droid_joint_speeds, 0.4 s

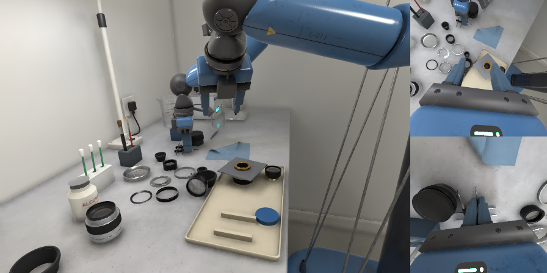R joints 5 29 38 0 -68 -1, 566 -256 16, 0 0 -100, 6 100 0, 7. L joints -8 8 98 40 -97 106, 477 18 219, 0 -64 -77, -100 0 0, 58. Torso joints 831. Base. Camera 544 517 330, -5 -94 -33, -99 8 -7

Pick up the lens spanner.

[-0.03, -0.27, 0.79, 0.13, -0.52, -0.22, 1.00, 0.00, 0.00, 0.00, 0.00, 0.00, 0.00, 0.38, 0.000, 0.000, 0.000, 0.000]
